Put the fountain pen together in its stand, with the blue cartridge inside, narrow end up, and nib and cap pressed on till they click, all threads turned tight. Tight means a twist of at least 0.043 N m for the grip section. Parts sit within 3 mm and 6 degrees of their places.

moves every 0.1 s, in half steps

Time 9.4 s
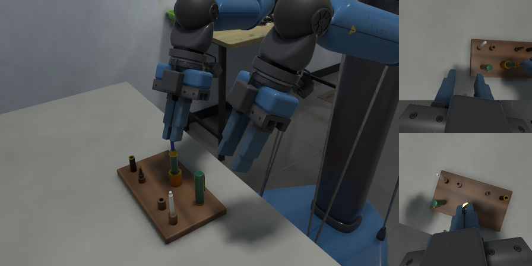C533 R484584379478590462413500550006e538539469 L509578353460590483459500591037e604541396

R500510500
R500510500
R500510500
R500510500
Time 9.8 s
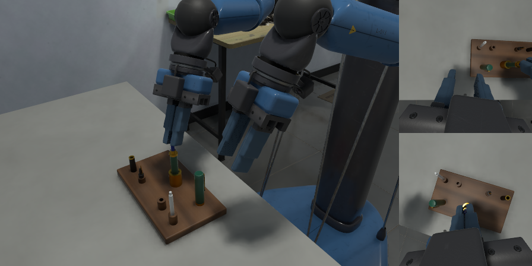C533 R484586379478590462413500550006e538539469 L509578353460590483459500591037e604541396

R500510500
R500510500
R500510500
R500508500500500500521
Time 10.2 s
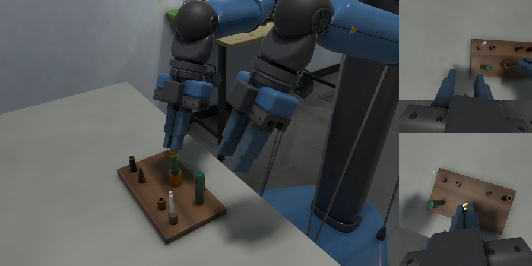C533 R484589379478590462413500550006e538539469 L509578353460590483459500591037e604541396

hold
hold
hold
R500500500
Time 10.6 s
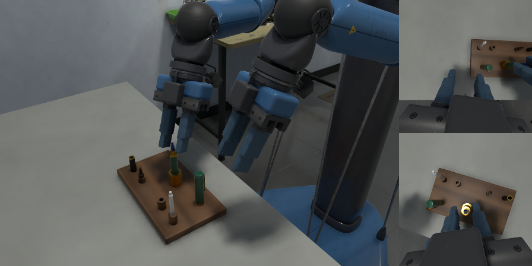C533 R484589379478590462413500550027e538539469 L509578353460590483459500591037e604541396

hold
hold
hold
R505482507
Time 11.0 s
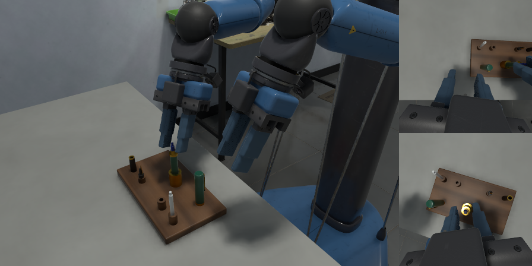C533 R484589379478590462413500550027e538539469 L509578353460590483459500591037e604541396

R508464515502494501500
R498464519515464510500
R483472521528432520500
R470482516531416524500
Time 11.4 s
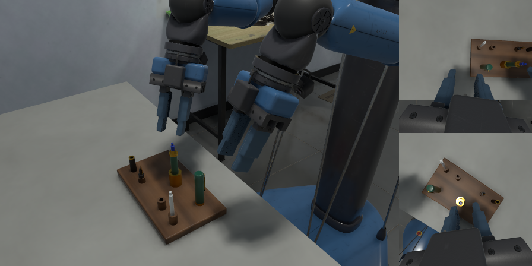C533 R483582383480592466404488524027e538539469 L509577353460590482459500591037e604541396

R463494513532412522500
R458506513531410519500
R459514511528410516500
R463520511527410513500
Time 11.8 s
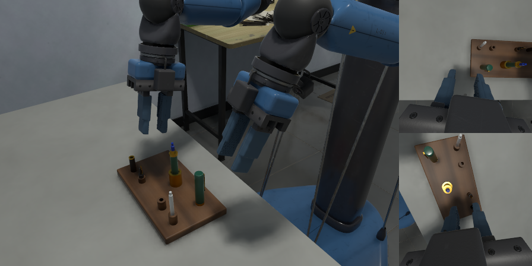C533 R473583386487596477418477447027e530536463 L509578353460590483459500591037e604541396

R465522512525408512500
R468526511523406511500
R469530509522406509500
R471532508520406505500
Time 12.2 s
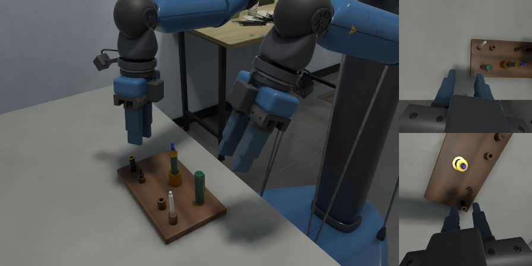C533 R466590388493599488476487404027e523532457 L509578353460590482459500591037e604541396

R476534508519406502500
R478536509518408500500
R480534510516412499500
R486526506510430498500
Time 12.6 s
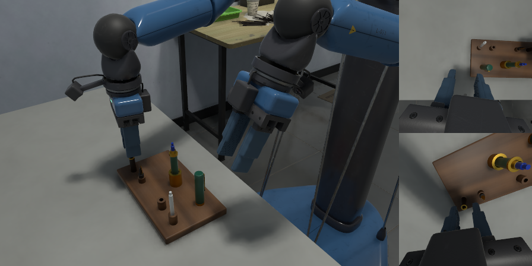C533 R461598390499600498542499409027e516526450 L509578353460590482459500591037e604541396

R493518505506454496500
R496508503503476499500
hold
hold
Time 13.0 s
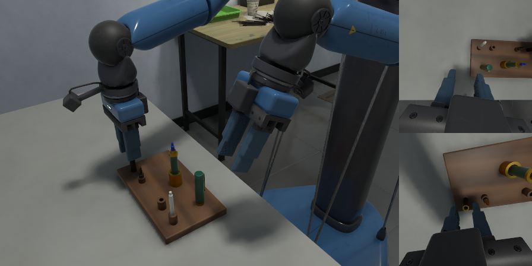C533 R460599390500600500556500417027e513524448 L509578353460590483459500591037e604541396

hold
hold
R500516500
R500530500
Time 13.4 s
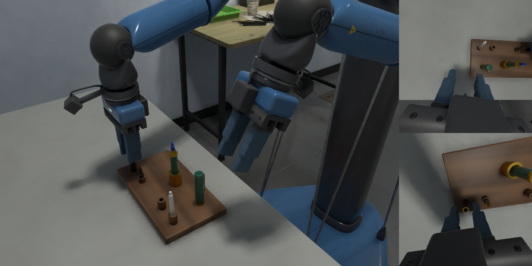C533 R461602390500600500556500417027e513523448 L509578353460590483459500591037e604541396

R502530501
R500524500500500500473
R500514500
R500504500
